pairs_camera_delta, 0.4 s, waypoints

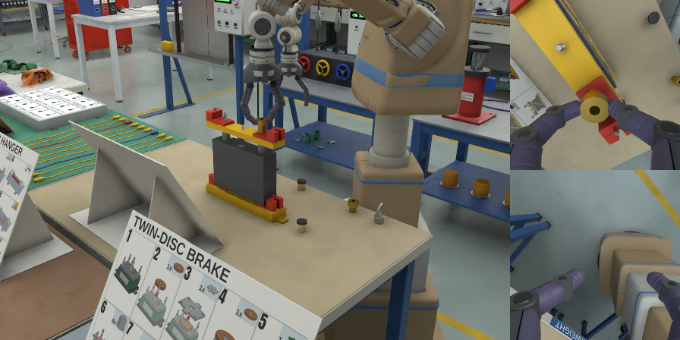R 120 -242 1942, 1 91 40, 100 1 -5, 64, tips 0 -19 146, 0 62 147. L 18 -131 1386, 1 92 40, 97 -10 21, 22, tips 0 19 145, 0 -19 146. Base. Camera 1510, -1 -91 -40

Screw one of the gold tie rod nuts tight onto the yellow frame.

R: thumb thumb_x=+0 thumb_y=+0 thumb_z=-1 index index_x=+0 index_y=+0 index_z=+0 | L: position x=+0 y=-1 z=-1 rotation rx=-0.1 ry=+0.1 rz=-0.1 grip=+6 thumb thumb_x=+0 thumb_y=+4 thumb_z=+0 index index_x=+0 index_y=-4 index_z=+0 | base forward=+0 left=+0 turn_left=+0.0
